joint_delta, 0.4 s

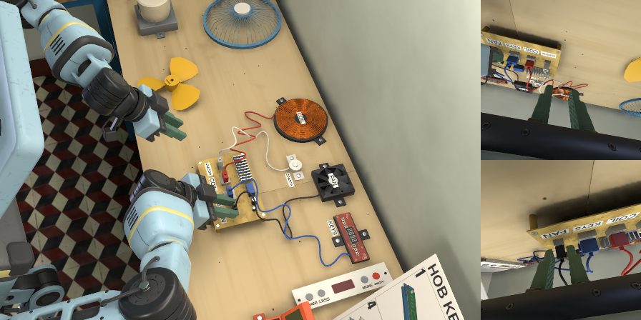R joints 144 21 -117 109 -131 75 -70, 618 -96 53, 75 -12 -65, 16 99 1, 21. L joints 152 31 -105 113 -106 70 -102, 574 86 149, 61 -10 -79, 16 99 0, 26. Torso joints 282. Camera 382 -671 1139, 24 52 -82, 91 -42 0

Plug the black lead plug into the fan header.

R507504505510512506498504
